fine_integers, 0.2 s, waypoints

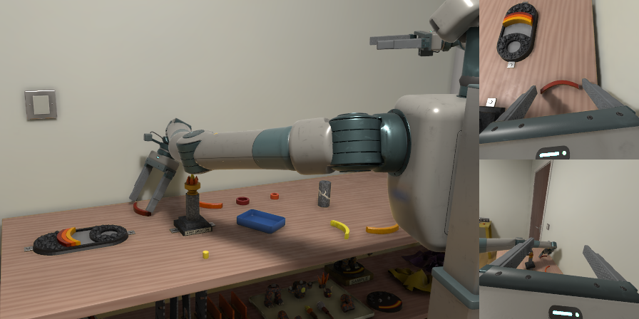R 557 -9 543, 26 96 -7, 96 -26 8, 128. L 649 701 31, -24 47 -85, 89 46 0, 118. Base. Camera -807 608 552, 96 -15 -25, -15 -99 2
55688,-862,54316,-14314,-11851,-14132,12800,64882,70118,3124,-13673,-22527,-3955,11785,0,0,0

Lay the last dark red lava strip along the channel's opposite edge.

55686,-892,54322,-14300,-11852,-14150,12800,64855,70131,2664,-13686,-22525,-3960,11785,-2,3,-1
